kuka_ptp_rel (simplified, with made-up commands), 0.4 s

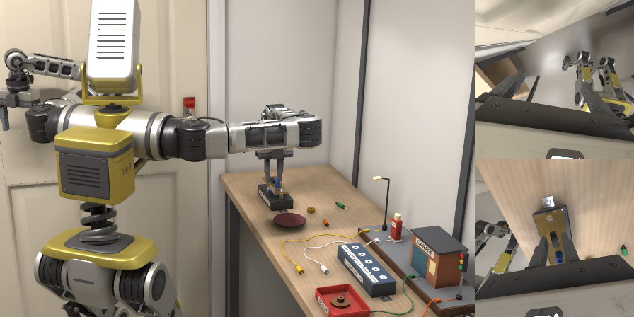R joints 92 61 -98 97 -90 83 2, 455 -322 73, 0 0 -100, 55 -84 0, 28. L joints 100 -14 58 138 -123 -104 -131, 169 384 245, 0 0 -100, 0 -100 0, 110. Torso joints 358. Base. Camera -1456 -842 846, 89 30 -34, 32 -95 1

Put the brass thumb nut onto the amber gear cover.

R: PTP_REL {A1 2.98, A2 3.25, A3 1.90, A4 1.11, A5 1.69, A6 4.46, A7 -8.70}
